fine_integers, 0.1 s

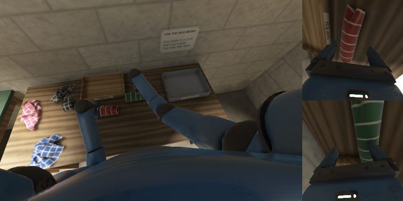R 649 -10 92, 27 0 -96, -96 0 -27, 93. L 477 267 125, 31 0 -95, -95 0 -31, 93. Base. Camera 94 -12 865, 47 -9 -88, -19 -98 0
64882,-964,9200,-20696,20796,-2842,9312,47735,26673,12460,-20494,20562,-3257,9271,0,0,0

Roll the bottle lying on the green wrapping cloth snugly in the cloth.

66018,-976,9265,-20678,20795,-2852,9315,47736,26667,12462,-20494,20563,-3256,9271,-2,5,0
